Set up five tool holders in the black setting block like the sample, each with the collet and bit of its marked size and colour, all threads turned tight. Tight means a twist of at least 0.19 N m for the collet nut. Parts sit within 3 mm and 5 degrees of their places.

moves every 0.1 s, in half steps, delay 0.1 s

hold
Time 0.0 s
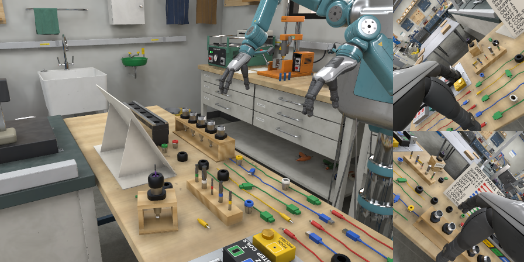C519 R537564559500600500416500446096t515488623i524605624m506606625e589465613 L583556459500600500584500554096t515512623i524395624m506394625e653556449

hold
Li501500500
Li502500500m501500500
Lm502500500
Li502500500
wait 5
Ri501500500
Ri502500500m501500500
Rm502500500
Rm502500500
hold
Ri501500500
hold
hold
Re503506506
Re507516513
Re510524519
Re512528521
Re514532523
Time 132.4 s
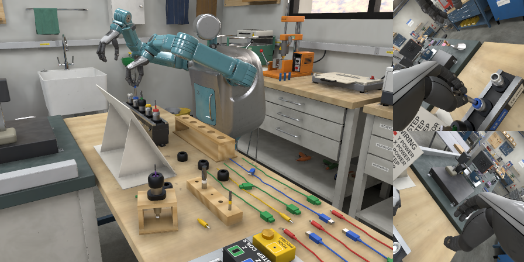C519 R391546655501600501429501430048t515516624i524578625m506578625e418546724 L423575637496600498597504525003t515463624i524446625m507444625e487526580

L500516500
L500518500
L500522500
L500526500
L500528500
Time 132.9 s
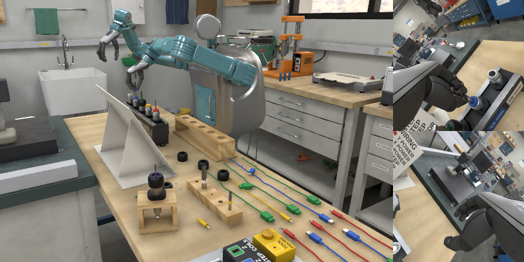C519 R391546655501600501429501430048t515516624i524578625m506578625e418546724 L423580637496600498597504525003t515463624i524446625m507444625e486528579

L500524500
L500514500
hold
hold
R501482494500498500500 L500502500t500494498i499503499m499505498
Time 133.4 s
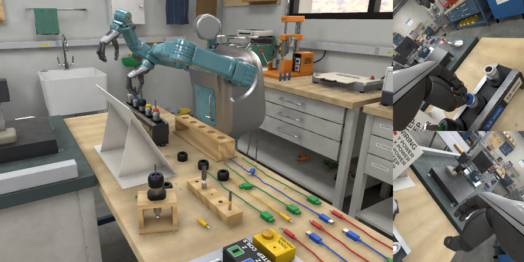C519 R391546655501600501429501430048t515516624i524578625m506578625e418546724 L423585637496600498597504525003t515463624i524446625m507444625e485531579

R504466482500496500500 Lt500498500i500501500m500502500
R510462463500494502500 Lt500501500i500499500m500499500
R514470443500494502500 L500496500t500501500i500498500m500498500
R522480424500492500500 L500472500t500502500i500497500m500498500
R531490413500490500500e502476436 L500444498t500499500i500501500m500501500
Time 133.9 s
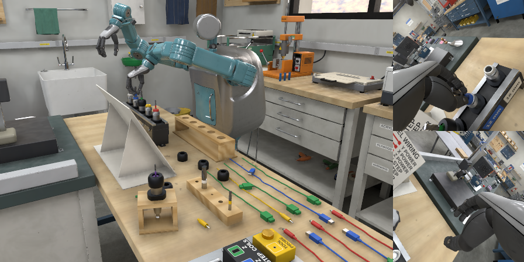C519 R392539648500600501432501427048t515516624i524578625m506578625e418541716 L423584637496600498597504525006t515464624i524445625m507442625e485531579

R537500409500490500500 L507436495t500502500i500498500m500498500
R541508410498490500500 L517444488t500508500i500491500m500492500
R545516412498490500500 L538460466500498500500t500515500i500484500m500486500
R549520414500490502500 L560474442500496500500t500518500i500482500m500483500
R554522417500490502500 L578482419500496500500i500486500m500487500
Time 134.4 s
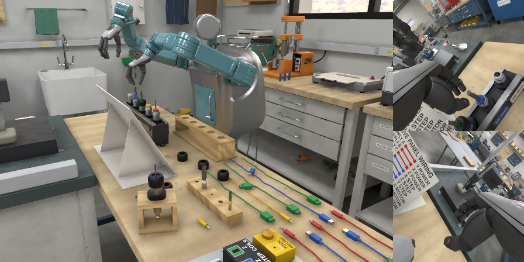C519 R403540622501600501439501420048t515516624i524578625m506578625e420537695 L429570632496600499597504526027t515474624i524433625m507432625e491524571

R556526419498488500500 L586490406500496498500
R556528423498490500500 L582496398500494496500i500496500
R558532425498490500500e515504449 L579502393500494496500e590510406
R561534430500490500500 L575504389500496498500e603514410
R565534432500490500500 L572508384500496498500
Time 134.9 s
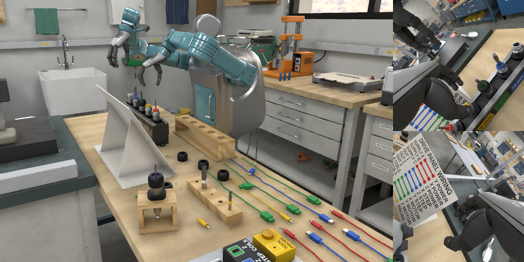C519 R417546603500600501447501415048t515516624i524578625m506578625e422539683 L448568609496600499595504530048t515485624i524422625m507422625e508525551

R567538434500488500500 L566512382500494496500
R567542436498488500500 L560516381
R566544440498490500500 L554518381500496498500
R568546444500490500500 L550522380500494498500
R570548447500490500500e524514458 L544524378e615548479
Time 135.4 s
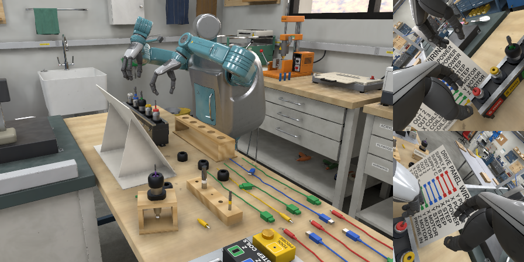C519 R434557585500600500455500411048t515516624i524578625m506578625e428542669 L465572577497600500594503533048t515485624i524422625m507422625e539537532

R569552449498490500500e523500466 L538528377498496498500
R569554453498490500500e522484476 L534534377498494498500
R567558456500490500500e524476480 L530540378500494498500
R564562462500490500500e526474478 L524546380500496500500
R560568466500488498500e526482476 L518556383500496500500
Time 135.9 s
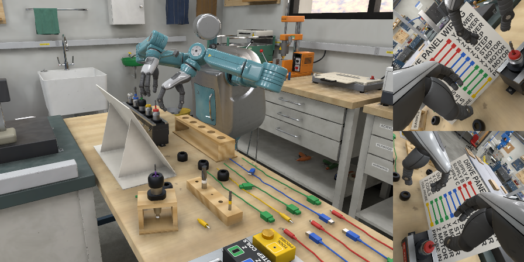C519 R455573571499600500465500406048t515516624i524578625m506578625e436539659 L476581541499600500593501538048t515485624i524422625m507422625e569551530

R551572473498490498500e518504480 L513570391500494498500
R540572480498492500500e512526479 L507580406
R527566489500492500500e506532484 L502578436498496500500
R515552493500494500500e501536488 L499568466
R504528498e496530496 L499542488
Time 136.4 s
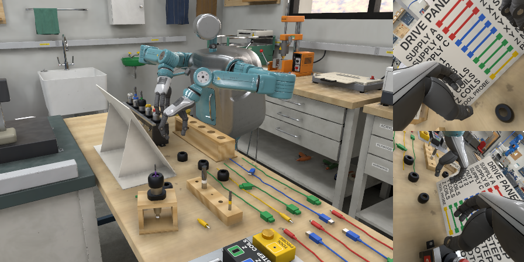C519 R466591565499600500473500404048t515516624i524578625m506578625e439545654 L478600518500600500591500541048t515485624i524422625m507422625e573556531

R502510500e498510500
Re500500500
hold
hold
hold
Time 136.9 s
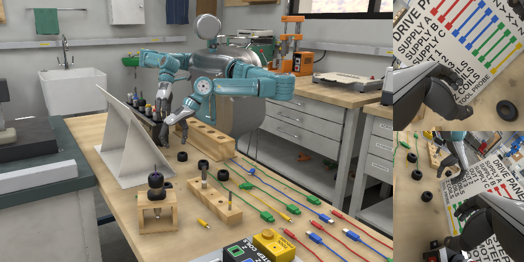C519 R466593565499600500473500404048t515516624i524578625m506578625e439546654 L478604517500600500591500542048t515485624i524422625m507422625e574556531

B500503500
B500515500
B500530500
R505500494500498500500 B500544500
B500552500
R500500498 B501555500
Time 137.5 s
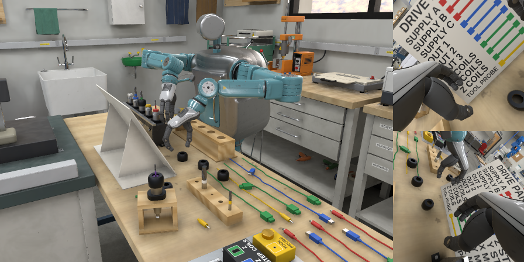C519 R472593555500600500473500404048t515516624i524578625m506578625e445546644 L484603507500600500591500542048t515485624i524422625m507422625e579556521

B501551500
B500542500
B500528500
B500513500
hold
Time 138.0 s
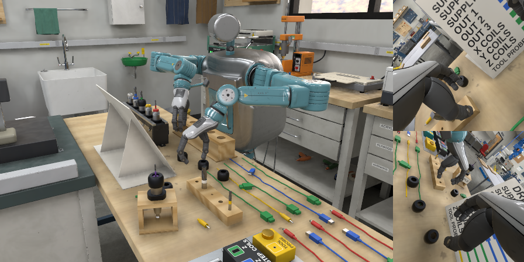C519 R485593532500600500474500404048t515516624i524578625m506578625e458546621 L497604484499600500591501542048t515485624i524422625m507422625e592556498

hold
hold
hold
hold
hold
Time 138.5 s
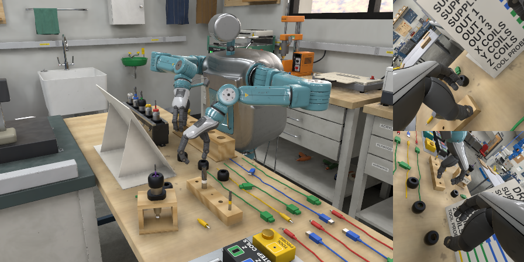C519 R484593532500600500474500404048t515516624i524578625m506578625e457546622 L497604484500600500591500542048t515485624i524422625m507422625e592556498

R500516500 L475504487
R500536500 L449510471
R498552500 L424516456
R498556502 L414518451
R500550502 L422516458
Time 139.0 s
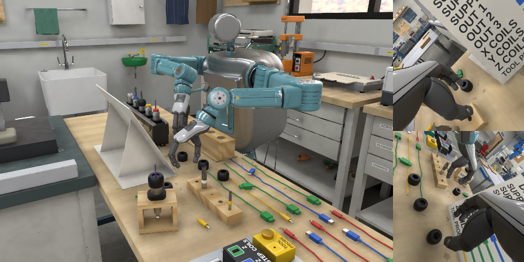C519 R484600532500600500474500404048t515516624i524578625m506578625e457550621 L487605479500600500591500541048t515485624i524422625m507422625e582556496

R500540502e498540498 L441512468498500500500
R502522500e500532498 L468506481
hold
R500500500500502500500
hold
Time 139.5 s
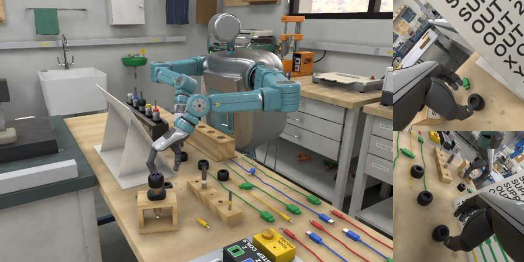C519 R485608533500600500474500404048t515516624i524578625m506578625e456557621 L474608472500600500591500541048t515485624i524422625m507422625e568556495

R500500500
R500504500 L500504500
R500520500 L500522500
R500540502502498498500 L498542500
R500552502e500542502 L498552500
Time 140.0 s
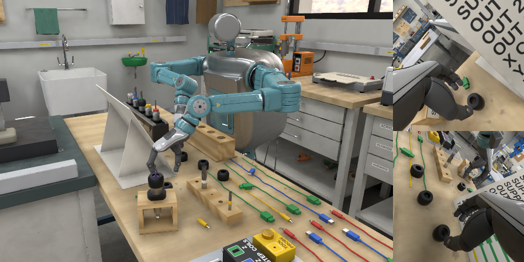C519 R484610533500600500473500404048t515516624i524578625m506578625e456558621 L474610472500600500591500541048t515485624i524422625m507422625e568557495

R500552500500500500500t500502500i500498500m500498500e502550502 L500550500t500497500i500502500m500502500e496510500
R500546500t500504500i500499500m500499500e504544502 L500546500t500495500e496508500
R500536500t500509499i500496500m500497500e504536502 L500536500t500497500m500502500
R500520500t500504500i500496500m500497500e504524502 L500522500t500495500i500506500m500505500
Rt500503500i500491500m500491500 L500508500i500510500m500505500
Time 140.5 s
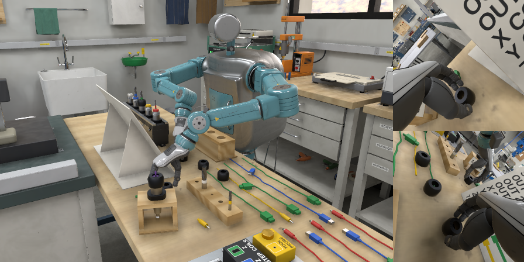C519 R484623533500600501473501404040t515521624i524576625m506576625e457570622 L474623472500600500591500541042t515481624i524424625m507424625e566560495

R500500500t500497501i500496501m500496501 Lt500496500i500504500m500505500
Ri500501500m500496500 Lt500502500i500499500m500505500
Rt501509499i500498499m500499499 Lt500497499i499502499m500502499
R500498500t501519496i499492498m500494497 L500496500t501486498i499508499m500506498
R500480504t501520495m500493497 L500470502500498500500t501480496i499511498m499508497
